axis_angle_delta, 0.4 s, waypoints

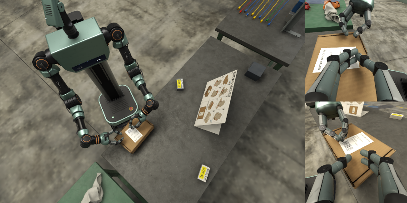R 600 -33 910, 16 85 -50, 98 -19 0, 21, tips 0 -19 145, 12 18 147, -12 19 147. L 563 63 910, 14 -85 -50, -99 -16 0, 0, tips 0 6 145, 12 -3 146, -12 -4 146. Base. Camera 962 121 2093, -39 13 -91, 44 90 -6

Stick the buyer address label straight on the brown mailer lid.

right position: 0.2 -0.4 1.1; gripper: 2.6; thumb: 0.0 -0.4 0.1; index: 0.0 0.5 0.0; middle: 0.0 0.3 0.0
left position: -0.2 0.6 1.0; gripper: 0.1; thumb: 0.0 -0.1 0.0; index: 0.0 0.0 -0.1; middle: 0.0 0.0 -0.1
base: 0.0 0.0 0.0
